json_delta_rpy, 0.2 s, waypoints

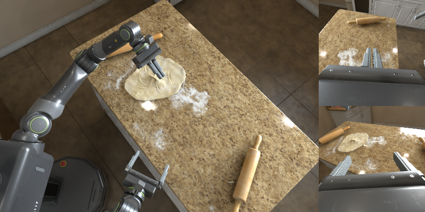R 584 142 1169, 29 88 -38, 95 -31 0, 110. L 577 485 1216, 67 -54 -51, -63 -78 1, 4. Camera 596 3 2042, -1 38 -92, 99 12 4

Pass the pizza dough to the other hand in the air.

{"right": {"position": {"x": -1.4, "y": 1.7, "z": 0.5}, "rotation": {"roll": 0.0, "pitch": -0.1, "yaw": 0.0}}, "left": {"position": {"x": -10.5, "y": 31.0, "z": -44.9}, "rotation": {"roll": 0.5, "pitch": 0.5, "yaw": 2.5}, "grip": 0.40}}
